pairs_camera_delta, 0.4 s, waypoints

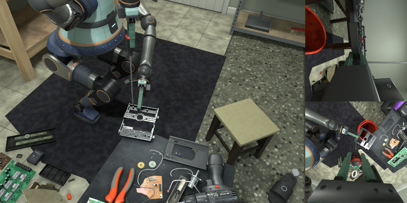R -76 -216 874, -4 68 73, 24 72 -65, 30. L -61 32 1140, -9 82 -57, 1 -57 -82, 20. Camera 865, 4 -69 -73

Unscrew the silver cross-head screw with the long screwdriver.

R: position x=+0 y=+3 z=+3 rotation rx=+0.0 ry=-0.4 rz=-0.4 grip=-9 | L: position x=+0 y=-1 z=+0 rotation rx=-0.3 ry=+0.1 rz=+0.2 grip=-20
